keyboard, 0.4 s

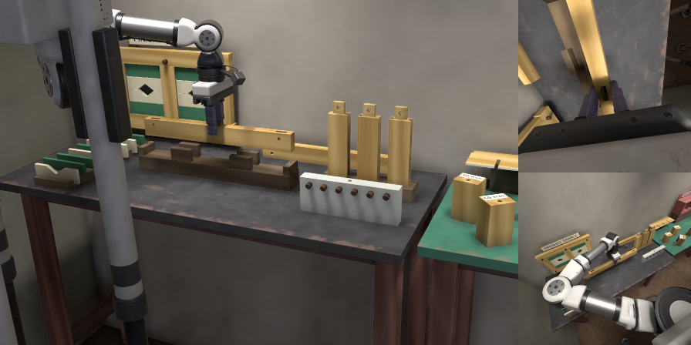R -126 480 1511, 1 100 0, -45 0 -89, 23. Base. Camera 630, -2 37 93, 100 4 0

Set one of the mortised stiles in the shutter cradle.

> a9 f20 w57 x23
